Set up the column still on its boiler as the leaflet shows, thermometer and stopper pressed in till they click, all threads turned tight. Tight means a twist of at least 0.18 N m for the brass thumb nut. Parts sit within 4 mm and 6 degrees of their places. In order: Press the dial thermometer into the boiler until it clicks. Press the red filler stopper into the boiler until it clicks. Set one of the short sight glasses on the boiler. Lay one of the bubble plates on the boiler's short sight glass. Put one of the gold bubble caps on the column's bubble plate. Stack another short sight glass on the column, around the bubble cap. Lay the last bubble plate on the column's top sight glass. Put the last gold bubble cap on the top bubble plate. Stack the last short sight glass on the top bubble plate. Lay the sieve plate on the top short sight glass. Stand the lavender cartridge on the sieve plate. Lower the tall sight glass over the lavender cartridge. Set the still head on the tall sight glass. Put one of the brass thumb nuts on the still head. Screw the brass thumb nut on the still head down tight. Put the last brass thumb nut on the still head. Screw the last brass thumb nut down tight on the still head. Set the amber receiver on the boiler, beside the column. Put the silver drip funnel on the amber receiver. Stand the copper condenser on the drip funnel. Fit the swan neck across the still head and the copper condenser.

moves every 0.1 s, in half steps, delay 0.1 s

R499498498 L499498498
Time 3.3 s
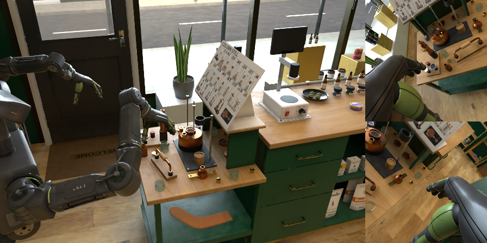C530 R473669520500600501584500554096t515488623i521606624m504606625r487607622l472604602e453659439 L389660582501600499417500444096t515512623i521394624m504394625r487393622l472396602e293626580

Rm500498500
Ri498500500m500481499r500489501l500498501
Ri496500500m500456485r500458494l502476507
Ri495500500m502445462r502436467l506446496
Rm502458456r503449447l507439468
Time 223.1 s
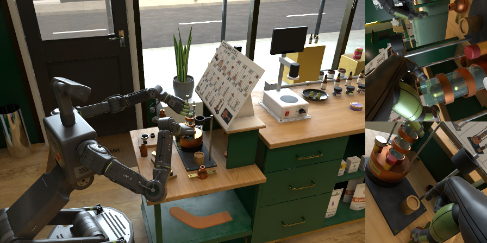C530 R501723583512598513567482572040t515509624i515585625m506543574r490540566l478540560e469730504 L507710638580551530464501593039t514490624i515417625m507456565r490458558l478459552e397713671

L494496499498500501500m500500506r500500504l500501503
L480490494498496504500t500499500m500499504r500500504
L459482488495492508500t500499500m500499503r500500502l500500502
L439474483492488513500r500500502
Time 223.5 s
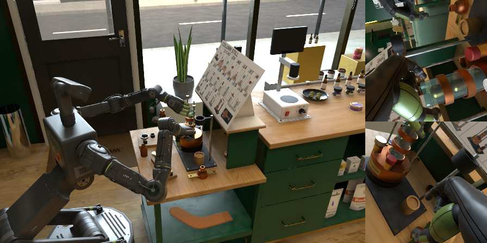C530 R501723583512598513567482572040t515509624i515585625m506543574r490540566l478540560e469730504 L505709637579553531462501593041t515492624i515415625m507457573r490459563l478460556e396712672

L423470484488484515500
L416468492486480519500r500501501l500500502
L415468505484478520500r500501501
L419470519483476518500
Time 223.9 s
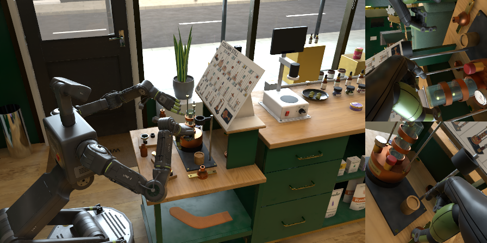C530 R501723583512598513567482572040t515509624i515585625m506543574r490540566l478540560e469730504 L488704635568565535451504587041t515491624i515415625m507456574r490459565l478460559e391708678

L423476531483476518500
L426482541481474519500
L428490547480474518500
L432496549479474516500
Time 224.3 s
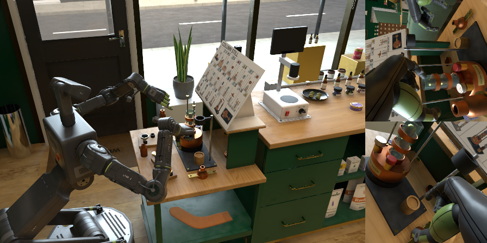C530 R501723583512598513567482572040t515509624i515585625m506543574r490540566l478540560e469730504 L472700642552577537435508575041t515491624i515415625m507456574r490460566l478460559e384705685

L432502554481474515500e455496534
L434508557480472513500
L436512559479472511500
L437520558479472511500
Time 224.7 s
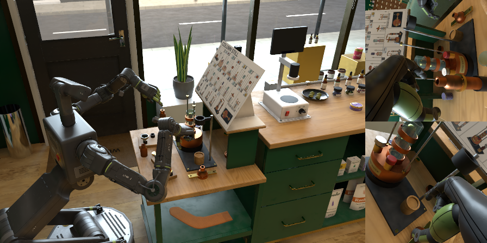C530 R501723583512598513567482572040t515509624i515585625m506543574r490540566l478540560e469730504 L457701653537587533420511559041t515491624i515415625m507456574r490460566l478460559e373707692

L437526558478472510500
L437528558477472508500
L437532560477472508500
L438536559477472508500
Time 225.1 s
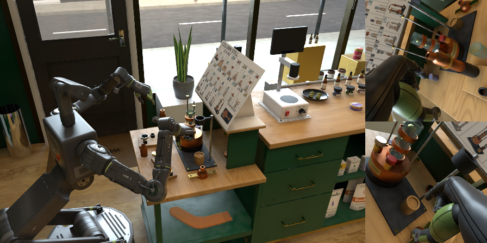C530 R501723583512598513567482572040t515509624i515585625m506543574r490540566l478540560e469730504 L445707664526593525410514542041t515491624i515415625m507456574r490460566l478460559e363711697

L438538559477472505500
L438538559476472504500
L440538558478472503500
L444536553479474501500
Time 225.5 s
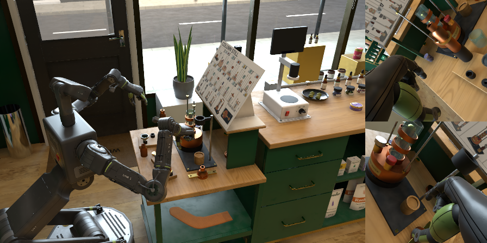C530 R501723583512598513567482572040t515509624i515585625m506543574r490540566l478540560e469730504 L430716678518598511403516516041t515491624i515415625m507456574r490460566l478460559e342720702

L450532547481478500500
L459524536486482500500
L470518527488486500500
L483508514
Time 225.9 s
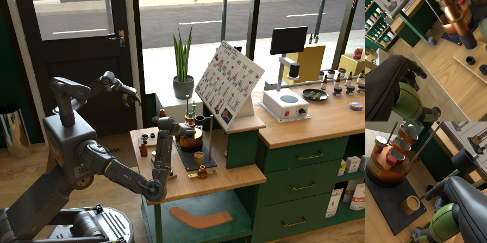C530 R501723584512598513567482572040t515509624i515585625m506543574r490540566l478540560e469730504 L420723687517598502402517499041t515491624i515415625m507456574r490460566l478460559e327723702

L495502503
hold
hold
hold
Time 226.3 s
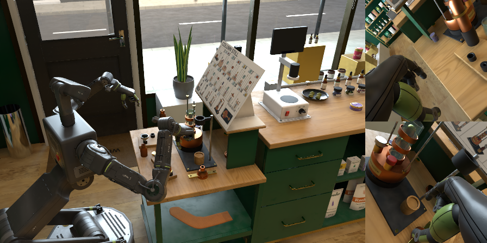C530 R501723583512598513567482572040t515509624i515585625m506543574r490540566l478540560e469730504 L419724688517599500402517497041t515491624i515415625m507456574r490460566l478460559e326723702

hold
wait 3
B502496499
B506487495
L503498498 B510478491
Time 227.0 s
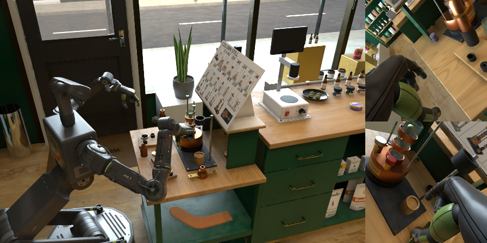C530 R501723583512598513567482572040t515509624i515585625m506543574r490540566l478540560e469730504 L420724688517598500402517497041t515491624i515415625m507456574r490460566l478460559e327723702

B510477491
B506486495
hold
hold
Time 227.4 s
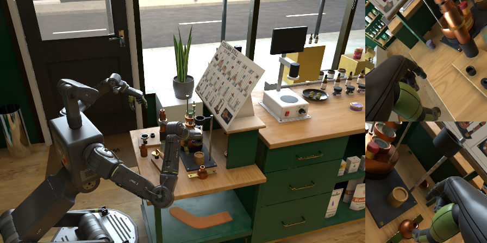C530 R510724575512598513569483570040t515509624i515585625m506543574r490540566l478540560e475730497 L431724681516599500401516499041t515491624i515415625m507456574r490460566l478460559e338723698

L491500504
hold
hold
hold
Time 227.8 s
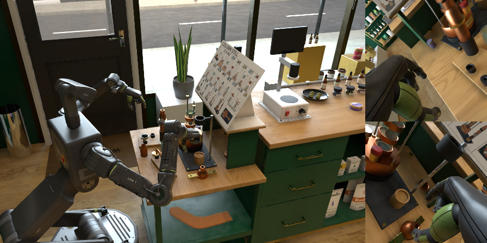C530 R509723576512598512569482571040t515509624i515585625m506543574r490540566l478540560e475730497 L430724682517599500401517499041t515491624i515415625m507456574r490460566l478460559e337723698

hold
hold
R520506506506500498500
R545516514513500498500
R565526520518502498500
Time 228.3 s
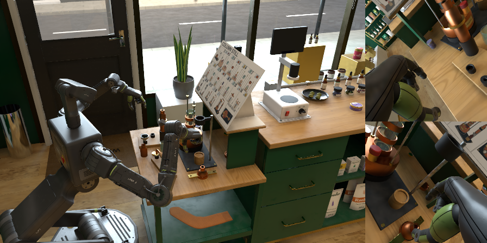C530 R512724577513598516569480570040t515509624i515585625m506543574r490540566l478540560e474732497 L430724682517599500401517499041t515491624i515415625m507456574r490460566l478460559e337723698

R575530523519502497500
R578532528520500494500
R576532532522498493500t500498500i500502500
R566530538518496491500
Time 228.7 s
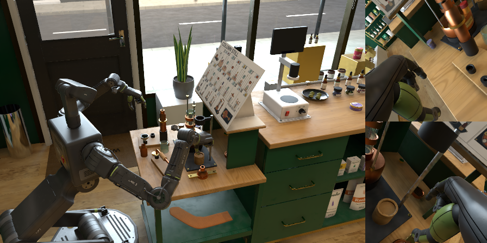C530 R528731583515595529568469566040t515509624i515585625m506543574r490540566l478540560e474739501 L430724682517599500401517499041t515491624i515415625m507456574r490460566l478460559e337723698

R553528544513494487500
R538520547507492486500
R524512541502492489500
R511504524500496493500
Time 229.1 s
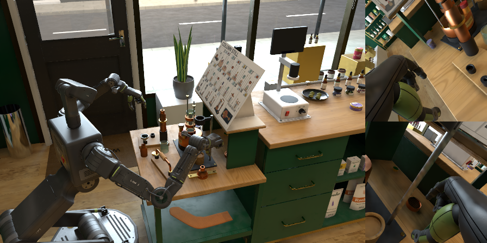C530 R539737593520591537562459567043t515507624i515587625m506543574r490540566l478540560e475743509 L430724682517599500401517499041t515491624i515415625m507456574r490460566l478460559e337723698

hold
hold
hold
hold
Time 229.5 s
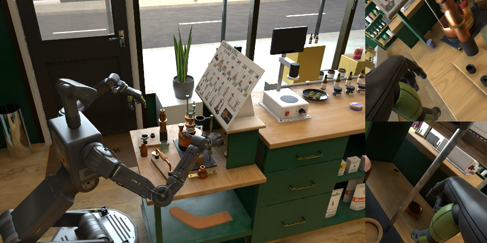C530 R540737595522590537560458568043t515507624i515587625m506543574r490540566l478540560e475743510 L430724682517599500401517499041t515491624i515415625m507456574r490460566l478460559e337723698

hold
R511504521500492493500t500499500i500501500
R524510541498486487500t500498500
R528512544495486484500
R527508535494488483500i500501500
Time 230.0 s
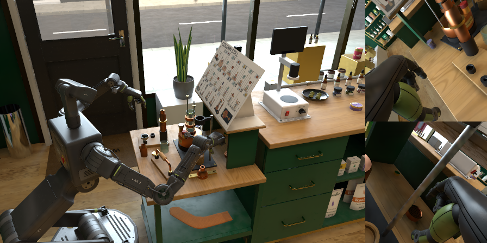C530 R544739600524589538553455572044t515506624i515587625m506543574r490540566l478540560e477743516 L430724682517599500401517499041t515491624i515415625m507456574r490460566l478460559e337723698

R522506524495488482500
R521506517494488480500t500499500i500501500
R518506512494490480500
R514504510493492478500i500501500
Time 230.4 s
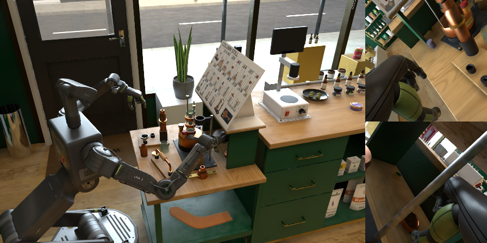C530 R549741605533587536540452578046t515505624i515588625m506543574r490540566l478540560e478743521 L430724682517599500401517499041t515491624i515415625m507456574r490460566l478460559e337723698

R513506506495492477500
R512504504495492477500t500499500
R512506504493492478500
R512504504493494478500i500501500
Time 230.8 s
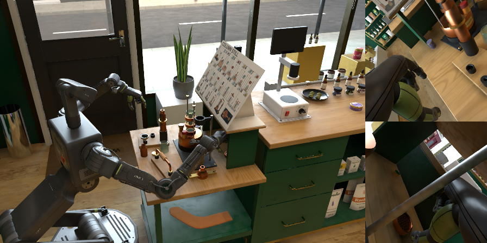C530 R553742607545582534527451583047t515505624i514589625m506543574r490540566l478540560e478743522 L430724682517599500401517499041t515491624i515415625m507456574r490460566l478460559e337723698

R515504505491494479500
R515506505490496478500t500499500i500501500
R516504506489496479500
R515506509488496482500t500498500i500501500
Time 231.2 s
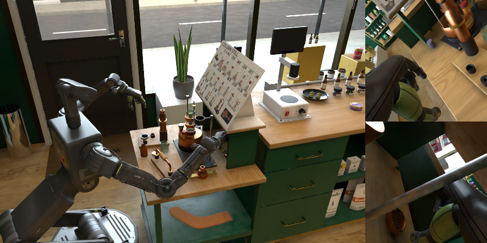C530 R557744608557577531516453587048t515504624i514590625m506543574r490540566l478540560e478743523 L430724682517599500401517499041t515491624i515415625m507456574r490460566l478460559e337723698

R518504512488498482500
R516504514486500483500
R514504517486498483500
R515506519485496484500
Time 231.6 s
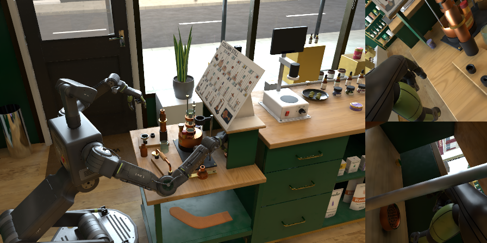C530 R561745611566571524509461592049t515502624i514591626m506543574r490540566l478540560e479742527 L430724682517599500401517499041t515491624i515415625m507456574r490460566l478460559e337723698

R516506518487494487500
R516506518488492489500
R515506516487492492500
R510506512487490494500
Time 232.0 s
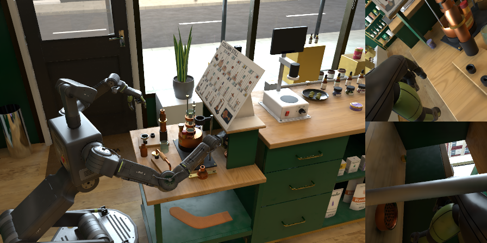C530 R565747615571567521501470595049t515502624i514591625m506543574r490540566l478540560e480739533 L430724682517599500401517499041t515491624i515415625m507456574r490460566l478460559e337723698

R504506509488490496500
R502508506489492498500
R497508502490492499500
R494510499488492500500
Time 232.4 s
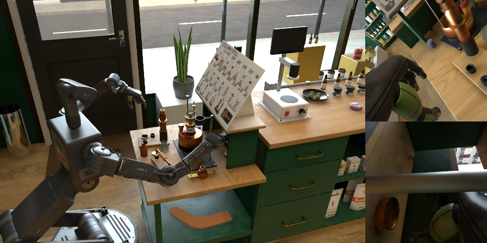C530 R566749617571567519493479598049t515502624i514591625m506543574r490540566l478540560e481736536 L430724682517599500401517499041t515491624i515415625m507456574r490460566l478460559e337723698

R493512497489492502500
R492514495489494502500
R493516493489494502500
R494514494491494504500
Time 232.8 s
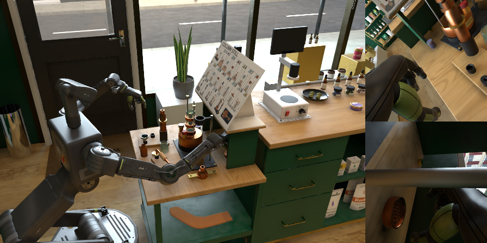C530 R565752616570570517488487598049t515502624i514591625m506543574r490540566l478540560e481735537 L430724682517599500401517499041t515491624i515415625m507456574r490460566l478460559e337723698

R496508498
hold
hold
R499498498499500498500
hold
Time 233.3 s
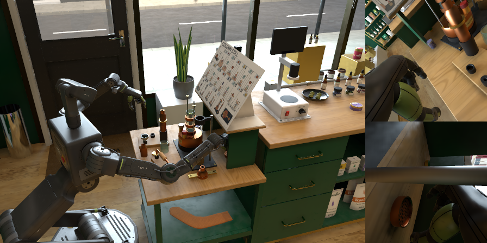C530 R565754616568571517486490599049t515502624i514591626m506543574r490540566l478540560e481735538 L430724682517599500401517499041t515491624i515415625m507456574r490460566l478460559e337723698

hold
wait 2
R495508496497498502500
R494520494492496503500
R495530496489494502500
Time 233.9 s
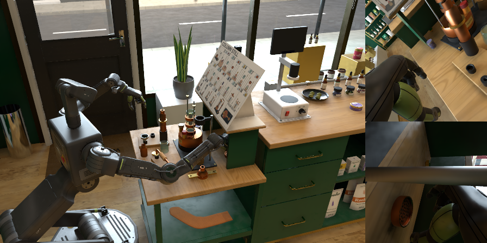C530 R564756615568572516485492599049t515502624i514591625m506543574r490540566l478540560e481735538 L430724682517599500401517499041t515491624i515415625m507456574r490460566l478460559e337723698

R495532496489494502500
R496528498492496503500
R496520498494496502500
R497510499
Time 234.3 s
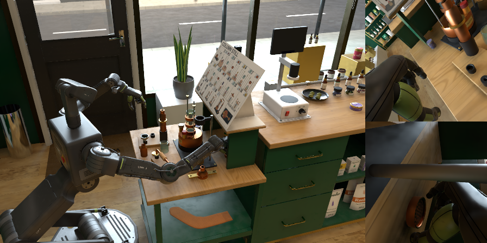C530 R563763615566574513482499598049t515502624i514591625m506543574r490540566l478540560e481736540 L430724682517599500401517499041t515491624i515415625m507456574r490460566l478460559e337723698

R499502498
hold
Rt501505500i501496500
hold
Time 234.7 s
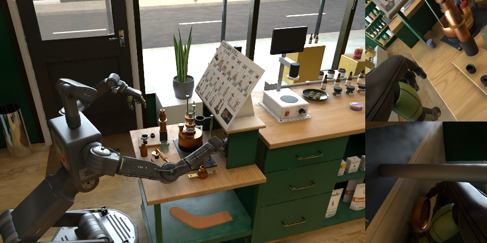C530 R563764615566574513481500598048t515503624i515590626m506543574r490540566l478540560e481736540 L430724682517599500401517499041t515491624i515415625m507456574r490460566l478460559e337723698

Rt500505500i500496500
Rt500504500i500495500
Rt500504500
Rt500504500i500495500
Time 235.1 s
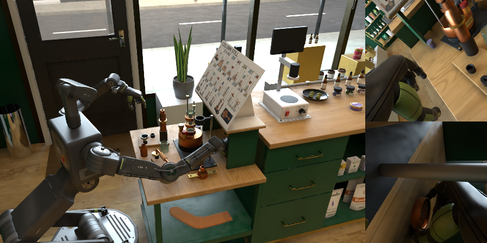C530 R563764615566574513481500598039t515509624i515584625m506543574r490540566l478540560e481736540 L430724682517599500401517499041t515491624i515415625m507456574r490460566l478460559e337723698

Rt500504500i500495500
Rt500504500i500495500
Rt500503500i500497500
Rt501511499i501489499m500500498r500500498l501500498
Rt501518498i502482497m500500497r500500497
Rt501520498i502480497m500500497l501500497
Rt501522497i502479496m500500497r500500497
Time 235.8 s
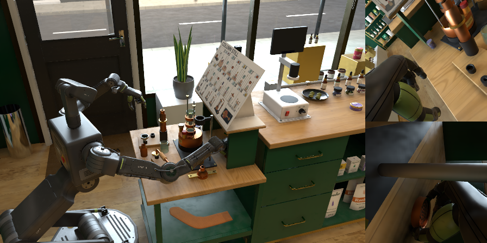C530 R563764615566574513481500598035t515512624i515580625m506543572r490540564l479540558e481736540 L430724682517599500401517499041t515491624i515415625m507456574r490460566l478460559e337723698

Rm500500497r500500497l501500498
Rm500500497r500500497l500500498
Rm500500497r500500497l500500498
hold
Rm500500497r500501497l500501498
hold
Rm500500497l500501498
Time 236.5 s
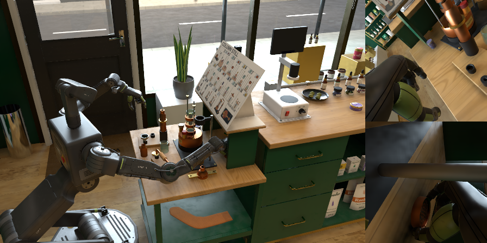C530 R563764615566574513481500598034t515512624i515579625m506544565r490541558l479541553e481736540 L430724682517599500401517499041t515491624i515415625m507456574r490460566l478460559e337723698

R499496498
Rm500501498r499501499l500501498
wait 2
R499478498502502499500t502522497m500501500r500502499
R501462497504504499500
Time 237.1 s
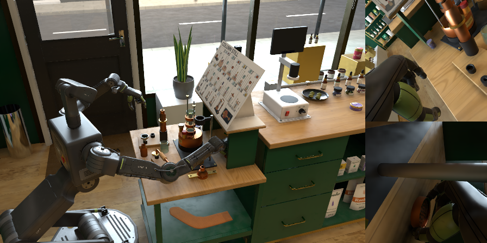C530 R563763615566574513482499598035t515512624i515579625m506545563r490542556l478542551e481735539 L430724682517599500401517499041t515491624i515415625m507456574r490460566l478460559e337723698

R501458497509506499500
R502468499511508498500
R504476499512510497500
R503478498511510498500
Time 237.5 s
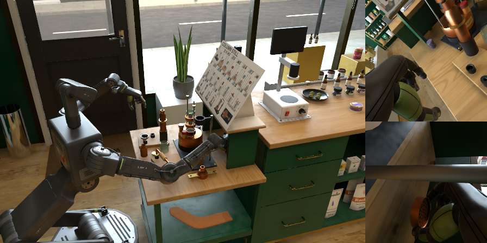C530 R564756615568572514487492599035t515512625i515579625m506545563r490543556l478542551e481735537 L430724682517599500401517499041t515491624i515415625m507456574r490460566l478460559e337723698

R502480496511510498500
R502482496512510500500
R499484496512510500500
R498484494512510500500
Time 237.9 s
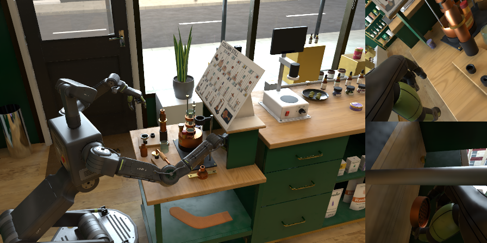C530 R565752614569571515495484599035t515512625i515579625m506545563r490543556l478542551e481737535 L430724682517599500401517499041t515491624i515415625m507456574r490460566l478460559e337723698

R495486492513510501500
R492488488514510503500
R490486488512510504500
R486488485513508506500
